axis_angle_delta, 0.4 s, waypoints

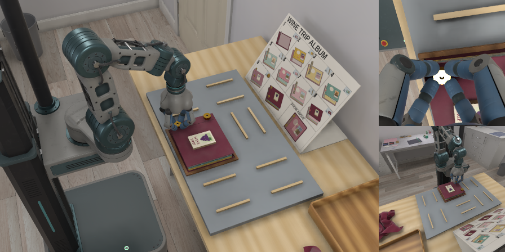R 346 -99 72, 0 1 -100, 62 -79 0, 18, tips 0 -18 157, 18 0 157, 0 19 157, -19 0 157. Base. Camera 59 -1006 1111, 23 63 -74, 94 -35 0

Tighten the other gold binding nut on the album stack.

position: 0.0 -0.1 0.1; rotation: 0.01 0.02 -1.00 24.0; gripper: 0.4; thumb: 0.0 1.7 -0.9; index: -2.3 0.0 -1.4; middle: 0.0 -2.3 -1.4; ring: 2.5 0.0 -1.5
base: 0.0 0.0 0.0
